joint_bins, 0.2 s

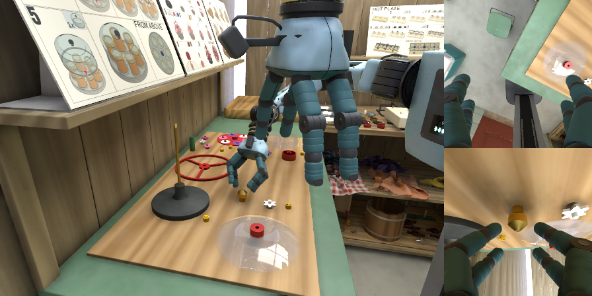R joints 103 93 -124 119 -78 34 56, 454 -293 64, 46 49 -74, -73 68 0, 38, tips 19 -27 131, 19 27 131, -19 27 131, -19 -27 131. L joints 124 16 -105 67 -59 98 -41, 516 77 316, 0 0 -100, 0 -100 0, 112, tips 19 66 131, 19 -66 131, -19 -66 131, -19 66 131. Torso joints 648. Base. Camera 672 341 427, -23 -90 -36, -97 25 -1

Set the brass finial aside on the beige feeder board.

124 121 126 124 127 120 130 87 128 128 128 128 128 128 128 128 128 128 128 128 128 128 128 128 128 128 128 255 128 128 128 128 128 128 128 128 128 128 128 128 128 128 128 128
